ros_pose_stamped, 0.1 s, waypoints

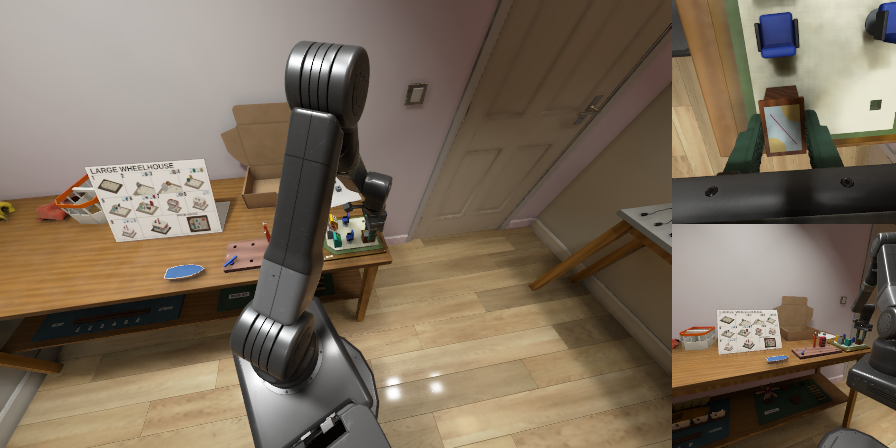R 283 -406 65, 2 -1 -100, 93 -36 2, 34. Base. Camera -103 -40 716, 57 -33 -76, -50 -87 0
pose: {position: {x: 0.2834, y: -0.4058, z: 0.0645}, orientation: {x: 0.824, y: 0.567, z: 0.006, w: 0.007}}
gripper: {position: 0.0336}
base: {forward: 0.0000, left: 0.0000, turn_left: 0.000}

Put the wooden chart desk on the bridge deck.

pose: {position: {x: 0.2833, y: -0.4056, z: 0.0628}, orientation: {x: 0.824, y: 0.567, z: 0.002, w: 0.000}}
gripper: {position: 0.0436}
